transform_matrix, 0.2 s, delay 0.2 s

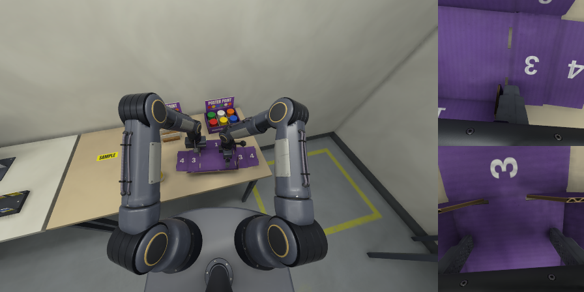R 496 -57 15, 0 0 -100, -100 -6 0, 108. L 520 113 49, 1 0 -100, -5 100 0, 0. Base. Head -1 55. Camera 43 -2 787, 57 -1 -82, -2 -100 0
right matrix: 0.057 -0.998 0.000 0.496 -0.998 -0.057 0.000 -0.057 0.000 0.000 -1.000 0.015; gripper: 0.108
left matrix: -0.999 -0.051 0.007 0.520 -0.051 0.999 0.001 0.113 -0.007 0.000 -1.000 0.049; gripper: 0.000
base: 0.000 0.000 0.000
head: -0.025 0.962

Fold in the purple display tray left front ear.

right matrix: 0.057 -0.998 0.005 0.496 -0.998 -0.057 0.002 -0.057 -0.002 -0.005 -1.000 0.004
left matrix: -0.999 -0.052 0.003 0.465 -0.052 0.999 0.002 0.142 -0.003 0.002 -1.000 0.095
